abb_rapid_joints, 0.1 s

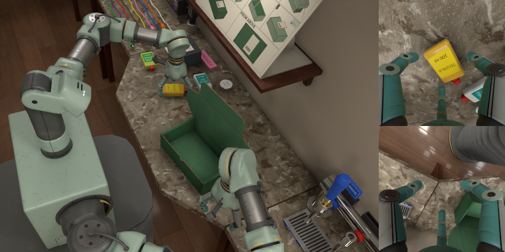R joints 89 43 -76 125 -129 127 127, 398 -181 140, 1 0 -100, -1 100 0, 87, tips 0 -52 147, 45 26 147, -44 26 147. L joints 86 62 -93 92 -124 101 69, 493 416 31, 0 0 -100, 34 94 0, 104, tips 0 62 147, 51 -30 147, -51 -30 147. Torso joints 314. Base. Camera 67 -538 1075, 30 56 -77, 91 -40 7
T_ROB_R: MoveAbsJ [88.5,43.4,-75.5,125.0,-128.5,126.7,126.6], vmax, fine, tool0;
T_ROB_R: g_MoveTo 87.3;
T_ROB_R: Set_thumb [0.0,-52.1,147.1];
T_ROB_R: Set_index [44.6,25.5,146.6];
T_ROB_R: Set_middle [-44.4,26.0,146.8];
T_ROB_L: MoveAbsJ [85.7,62.5,-92.8,92.3,-123.5,100.5,69.1], vmax, fine, tool0;
T_ROB_L: g_MoveTo 104.3;
T_ROB_L: Set_thumb [0.0,61.8,147.4];
T_ROB_L: Set_index [51.3,-29.6,147.1];
T_ROB_L: Set_middle [-51.5,-29.8,147.1];
Set_torso [314.1];
Set_base [0.0,0.0,0.0];

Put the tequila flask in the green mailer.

T_ROB_R: g_MoveTo 87.6;
T_ROB_R: Set_thumb [0.0,-51.9,147.1];
T_ROB_R: Set_index [45.0,25.6,146.6];
T_ROB_R: Set_middle [-44.7,26.3,146.8];
T_ROB_L: MoveAbsJ [84.2,62.4,-92.6,92.0,-123.5,98.9,69.8], vmax, fine, tool0;
T_ROB_L: g_MoveTo 100.0;
T_ROB_L: Set_thumb [0.0,58.8,146.4];
T_ROB_L: Set_index [49.7,-28.9,146.9];
T_ROB_L: Set_middle [-49.0,-28.8,146.9];
Set_base [0.0,-0.2,0.0];
